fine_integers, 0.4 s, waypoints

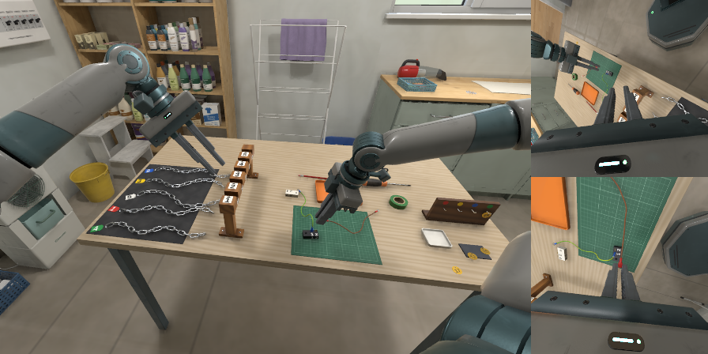R 490 -416 114, 24 17 -96, -86 49 -13, 9. L 615 -160 309, -28 -48 -83, -3 87 -50, 20. Camera 132 -43 634, 71 -37 -60, -47 -88 0
49032,-41576,11389,-14589,24412,279,900,61523,-15952,30941,-671,-27597,7375,1972

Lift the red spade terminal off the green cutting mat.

49679,-38348,15441,-15787,18707,603,27,59760,-18564,31011,-722,-27452,7570,1972
